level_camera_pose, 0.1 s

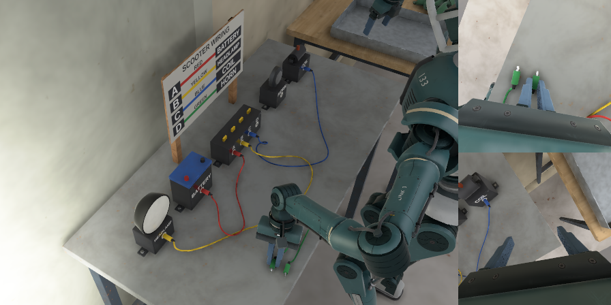R 514 911 1451, -13 98 17, 80 0 60, 88. L 115 1116 642, -10 95 -29, -94 0 33, 12. Base. Camera 1133, 0 73 68, 100 0 0
R629728613487598517580500560088 L529779411490595471406500533012 B500500500

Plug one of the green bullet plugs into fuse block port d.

L528773412489595471407500538000
